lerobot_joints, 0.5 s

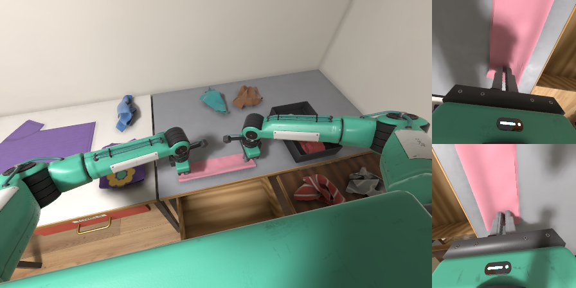R joints 59 47 -89 103 63 -74 -31, 515 -233 815, 0 0 -100, 100 2 0, 8. L joints 58 22 -89 95 59 -82 -13, 509 31 816, 1 -1 -100, -100 -3 -1, 8. Torso joints 727. Base. Head -12 54. Camera 127 -16 1508, 57 -12 -81, -21 -98 0
{"right_j1.pos": 58.7, "right_j2.pos": 46.8, "right_j3.pos": -89.1, "right_j4.pos": 102.8, "right_j5.pos": 63.2, "right_j6.pos": -73.7, "right_j7.pos": -31.4, "right_grip.pos": 7, "left_j1.pos": 58.1, "left_j2.pos": 22.0, "left_j3.pos": -88.9, "left_j4.pos": 95.0, "left_j5.pos": 58.8, "left_j6.pos": -81.5, "left_j7.pos": -13.4, "left_grip.pos": 7, "t1.pos": 726.5, "forward.pos": 0.0, "left.pos": 0.0, "turn_left.pos": 0.0, "pan.pos": -12.1, "tilt.pos": 53.9}

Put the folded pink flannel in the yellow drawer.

{"right_j1.pos": 58.5, "right_j2.pos": 48.4, "right_j3.pos": -90.7, "right_j4.pos": 106.3, "right_j5.pos": 62.1, "right_j6.pos": -73.2, "right_j7.pos": -29.1, "right_grip.pos": 8, "left_j1.pos": 57.8, "left_j2.pos": 22.7, "left_j3.pos": -90.4, "left_j4.pos": 98.3, "left_j5.pos": 58.0, "left_j6.pos": -81.6, "left_j7.pos": -10.4, "left_grip.pos": 8, "t1.pos": 726.2, "forward.pos": -0.1, "left.pos": 0.0, "turn_left.pos": 0.0, "pan.pos": -12.1, "tilt.pos": 53.9}
